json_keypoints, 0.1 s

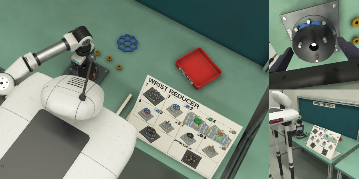R 541 222 90, 0 0 -100, 100 0 0, 110. Base. Camera -302 -385 1791, 44 18 -88, 50 -86 7
{"arm": {"points": [541.8, 222.4, 209.8, 476.6, 222.3, 90.0, 606.3, 221.8, 89.6]}, "base": [0.0, 0.0, 0.000]}

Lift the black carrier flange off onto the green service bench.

{"arm": {"points": [541.9, 222.4, 210.1, 496.7, 222.4, 90.2, 586.4, 221.7, 90.0]}, "base": [-0.2, 0.1, 0.000]}
